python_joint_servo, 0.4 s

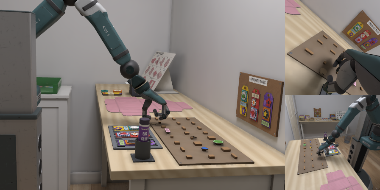R joints 95 36 111 -3 2, 26 -566 19, 2 1 -100, -11 -99 -2, 18, tips 17 24 106, 17 70 108, 7 43 74. Torso joints 595. Base. Camera -1213 -300 343, 97 -17 -17, -16 -99 4
arm.servo_j([1.659, 0.632, 1.929, -0.049, 0.029])
arm.gripper.move(0.018)
arm.move_thumb(0.017, 0.024, 0.106)
arm.move_index(0.017, 0.070, 0.108)
arm.move_middle(0.007, 0.043, 0.074)
torso.move(0.595)
base.move(0.000, 0.000, 0.000)

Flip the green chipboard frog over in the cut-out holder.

arm.servo_j([1.628, 0.583, 1.990, 0.018, -0.005])
arm.gripper.move(0.036)
arm.move_thumb(0.015, 0.011, 0.112)
arm.move_index(0.015, 0.082, 0.113)
base.move(0.000, 0.000, 0.001)
